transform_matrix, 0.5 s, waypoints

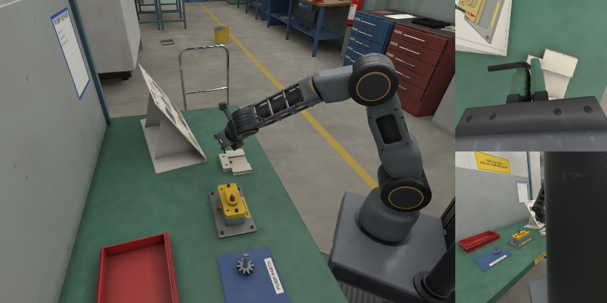R 607 -17 90, 55 -37 -75, -45 -89 10, 5. Base. Camera 241 696 633, 36 -72 -59, -90 -44 -1
matrix: 0.706 -0.449 0.548 0.607 -0.281 -0.887 -0.365 -0.017 0.650 0.104 -0.753 0.090; gripper: 0.005
base: 0.000 0.000 0.000

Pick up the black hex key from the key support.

matrix: 0.672 -0.445 0.592 0.613 -0.226 -0.884 -0.408 -0.015 0.705 0.140 -0.695 0.085; gripper: 0.000
